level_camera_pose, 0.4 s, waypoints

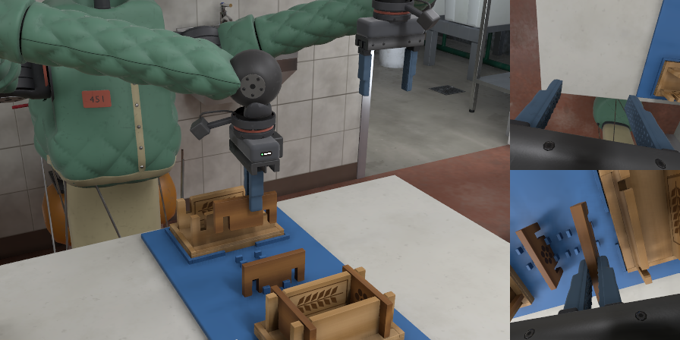R -3 476 944, 0 100 0, -34 0 94, 9. L 234 328 1109, 0 100 0, -94 0 -34, 76. Camera 597, 0 41 91, 100 0 0
R499619486500600500466500594009 L559582527500600500406500466076

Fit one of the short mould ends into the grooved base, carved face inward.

R488614491500600500531500595000
